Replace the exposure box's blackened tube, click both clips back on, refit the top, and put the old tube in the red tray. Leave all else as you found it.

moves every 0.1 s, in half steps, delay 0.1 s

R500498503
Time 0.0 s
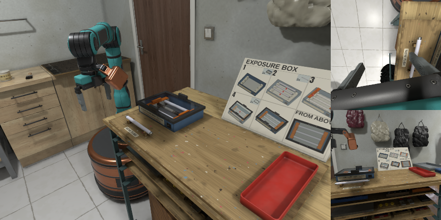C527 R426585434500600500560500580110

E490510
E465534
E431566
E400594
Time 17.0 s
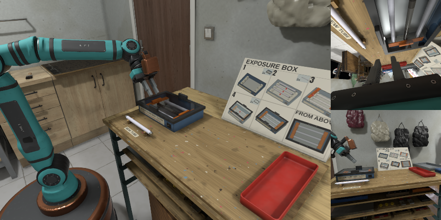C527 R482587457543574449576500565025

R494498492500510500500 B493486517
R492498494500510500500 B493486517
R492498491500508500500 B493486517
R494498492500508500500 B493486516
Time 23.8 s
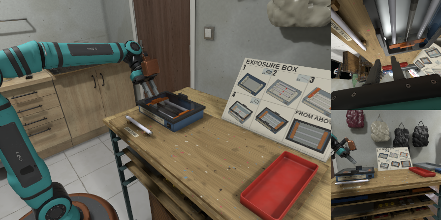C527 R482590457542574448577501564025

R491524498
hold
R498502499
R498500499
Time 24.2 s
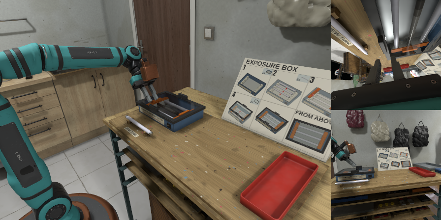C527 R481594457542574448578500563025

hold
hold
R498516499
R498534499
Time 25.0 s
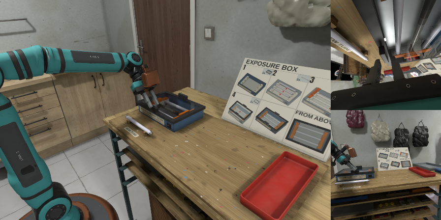C527 R481602457542574448578500563025

R498514499500500500500
R498506499
hold
hold
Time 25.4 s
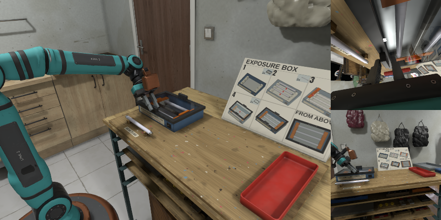C527 R481605457542574448578500563025

R498496499500500500475
hold
hold
hold
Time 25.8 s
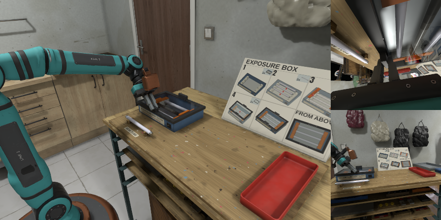C527 R481605457542574448578500563012

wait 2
R498492499
R497486497
R498480499
R497478500
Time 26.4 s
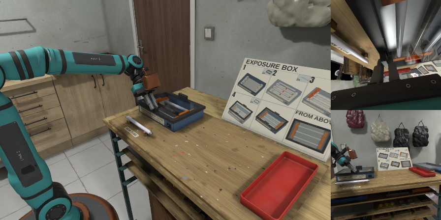C527 R481603457541574448578501563012

R497476500
R497476500
R498478499
hold
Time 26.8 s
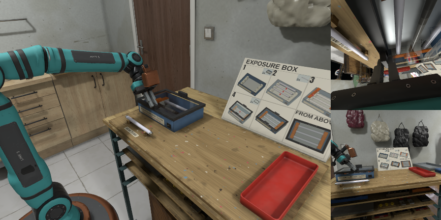C527 R481601457541574448578501563012

hold
hold
R497496500501500496500
hold
hold
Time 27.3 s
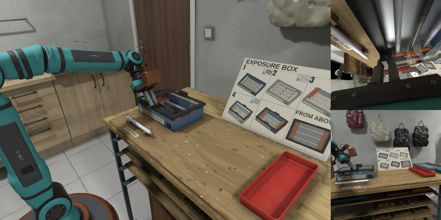C527 R481600457542574448578500563012

R498496499501500498500
R500496497
R509492486
R524486470
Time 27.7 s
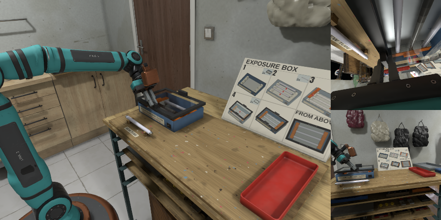C527 R481600457542574448578500563012

R549486442
R572490417
R588496401
R594496393
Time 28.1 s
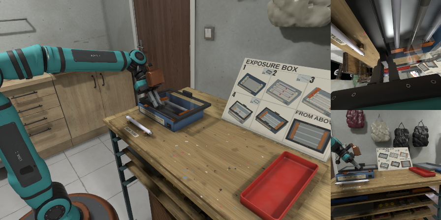C527 R488598449542574448578500563012

R597496390
R599496390
R599496390
R598496392
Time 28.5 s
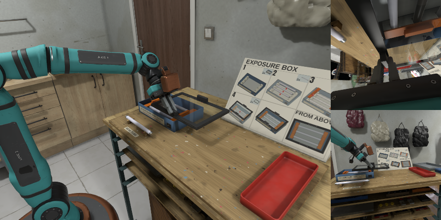C527 R504598432542575448578500563012

R597496390
R597498390
R596506390
R593518398501498496500
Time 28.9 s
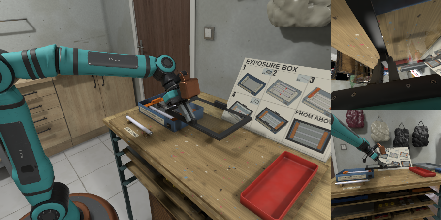C527 R523599412542575448578500563012

R578544414
R557568436
R532576461
R512572482
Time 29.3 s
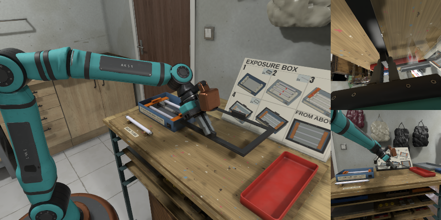C527 R535605399542574448577500563012

R502554494
R498534499
R497518500
hold
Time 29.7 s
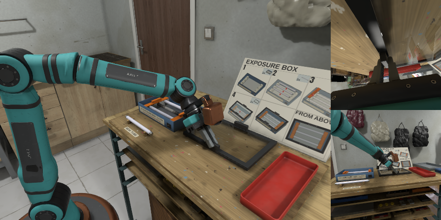C527 R537616397543574448577500563012

hold
hold
R498502499500500500510
hold
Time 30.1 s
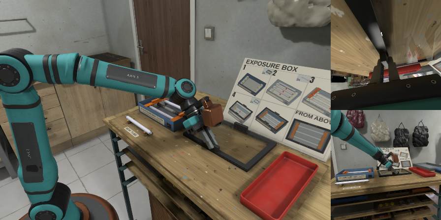C527 R537616397543574448577499563013

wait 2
R498486499
R500464500500496500500
R499446504500488500500
R498442509500474500500
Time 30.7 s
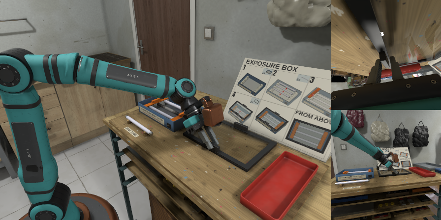C527 R537615397543574448577499564022

R495450515498462499500
R494458521499454499500
R491464531500452497503
R488470542502452499500
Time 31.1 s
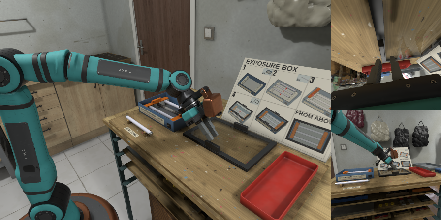C527 R537607399552574457564500576022

R484476549502452499500
R480480558502452499500
R476484565501452497500
R471490572499452498500
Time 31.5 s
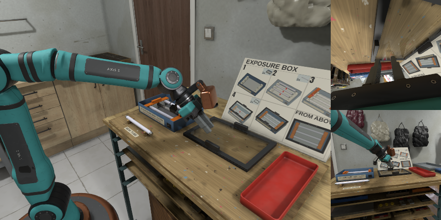C527 R534603408563574475538500592025

R470492575499452498500
R472496573502450499500
R471496572502450500500
R472498571502450500500
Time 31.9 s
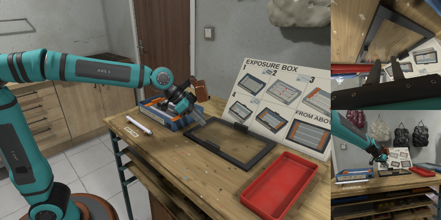C527 R530602419567573490515500599025

R471496570502452498500
R468496570502452498500
R468498570502452500500
R469498571500452500500
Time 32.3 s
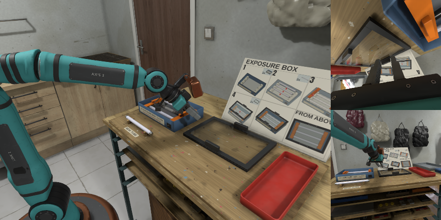C527 R525602432568573511484500599025

R469498571500450500500
R469498570500450500500
R468496569502452501500
R468496565502454501500
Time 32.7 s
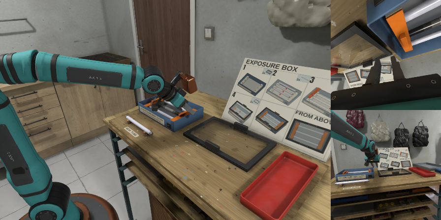C527 R521602442563573527461501592025

R472496555503460499500
R477498542503470499500
R484498528503480499500
hold
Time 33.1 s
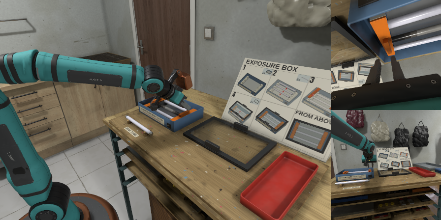C527 R517602452556572541441500581025

hold
hold
hold
R498512499
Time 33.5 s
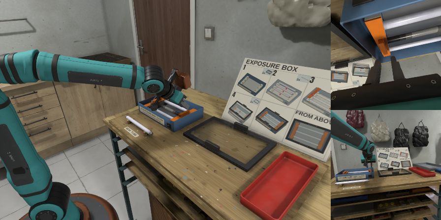C527 R516602454554572544437500578025

R498526499
R498536499
R497534500
R497526500499500502500
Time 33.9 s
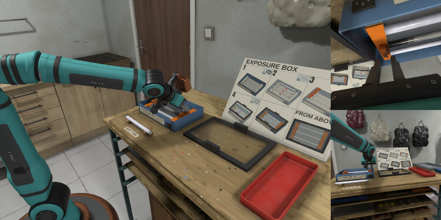C527 R516606453554572544437500578025

R497518500
R498510499
hold
hold
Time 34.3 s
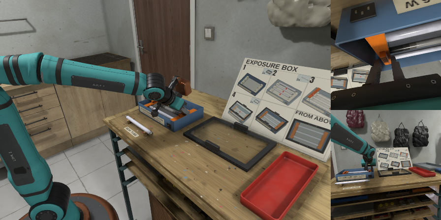C527 R516610454553573543437500578025

R497498497500500500475
hold
hold
hold
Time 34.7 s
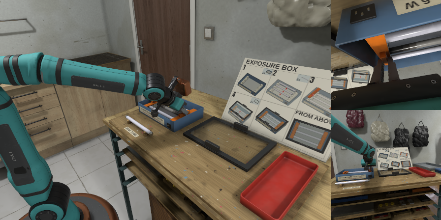C527 R516610454553573543437499578011

hold
R498496499
R498494499
R498490499
R498486499
R498486499
R498484499
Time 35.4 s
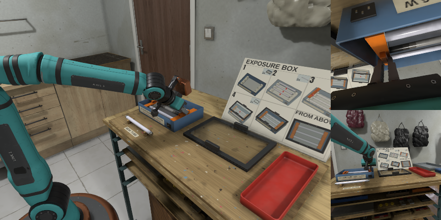C527 R516609454553573543437499578011

hold
hold
hold
hold
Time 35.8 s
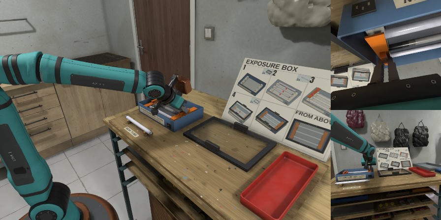C527 R516607454553573543437500578011

R496496499
hold
R493496499
hold
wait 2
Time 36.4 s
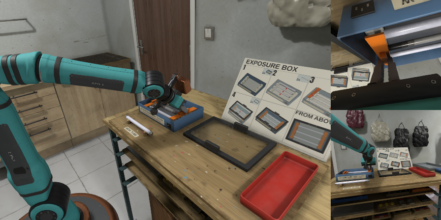C527 R516607454553573543437500578011

R498496499
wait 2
R497474497
R495454491
R490442468
R484450441
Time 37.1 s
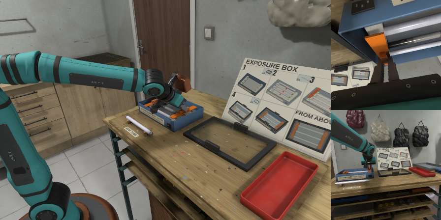C527 R516604453553573543437500578011

R478468410
R471482386
R469494374
R467498370
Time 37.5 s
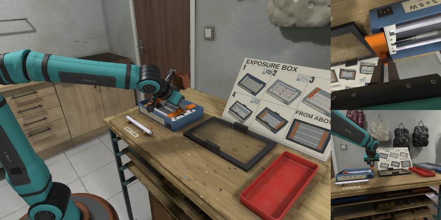C527 R513598441553573544437499578011

R467500367
R468502368
R469514374
R472532386
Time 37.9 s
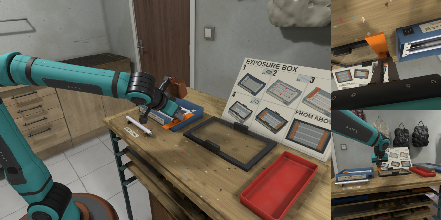C527 R508598419553572544437499578011

R478558413
R486576442499500502500
R491578470
R494566485
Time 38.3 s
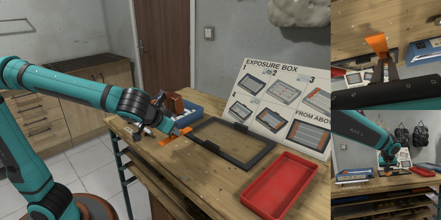C527 R504606404553573544437499578011

R495546493
R497530497
hold
hold
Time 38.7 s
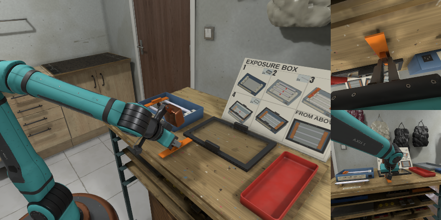C527 R504616402553573543437499578011

hold
R497498497
hold
hold
hold
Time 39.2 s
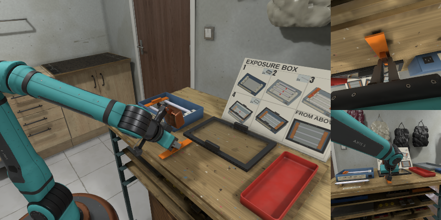C527 R504616402553573544437499578011

R498498499500500500511
hold
hold
R497498500
R497494500
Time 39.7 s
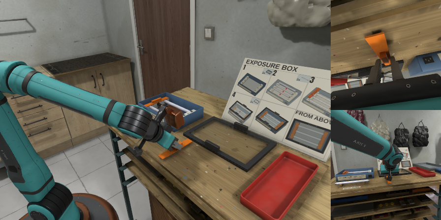C527 R504616402553573543437499578022

R496470502
R495442506
R489422530
R483420559
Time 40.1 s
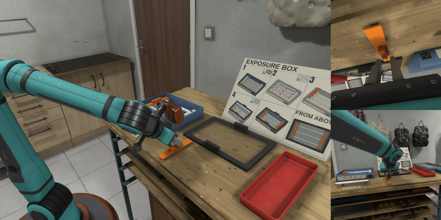C527 R504611403553573543437499578022

R477438595
R472460617500500500503
R468480631
R466490637500500500500
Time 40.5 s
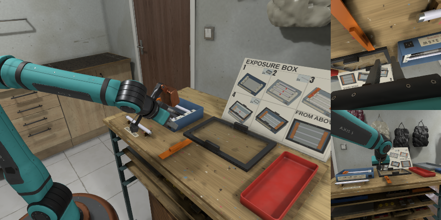C527 R500602418553573543437500578025

R465496639
R464496640
R465496642
R465498642501500498500
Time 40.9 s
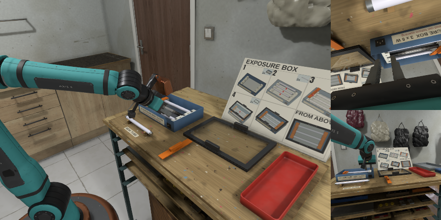C527 R495601441553574542437500578025

R467498640
R467498640
R466498642
R466498642
